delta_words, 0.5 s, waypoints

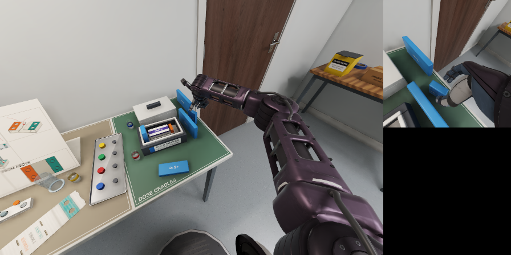R 13 434 553, -40 91 6, 61 22 77, 41, tips 13 13 105, 20 66 105, 6 66 106, -8 34 55, -18 32 50. Base. Camera 550, 0 73 69, 100 0 0

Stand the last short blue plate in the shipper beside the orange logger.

R right 3 down 13 away 1 tipnear 1 cw 1 close 5t500506499i500497500m500497499l499501499 B500500500
